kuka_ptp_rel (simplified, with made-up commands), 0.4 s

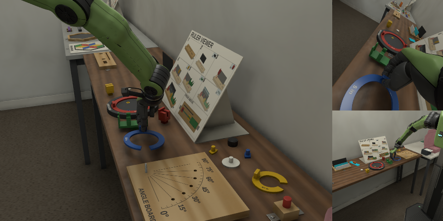R joints -54 64 53 43 66, 126 -616 46, 2 9 -100, 100 3 2, 5, tips 16 35 124, 24 56 125, 7 55 125, -10 40 61. Torso joints 822. Base. Camera -851 -576 548, 90 -11 -42, -13 -99 -2

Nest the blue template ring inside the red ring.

PTP_REL {A1 -2.79, A2 6.30, A3 -7.46, A4 6.90, A5 19.05}
GRIP(0.0)
SET_ring({ring_x 0.0, ring_y 1.0, ring_z -3.0})
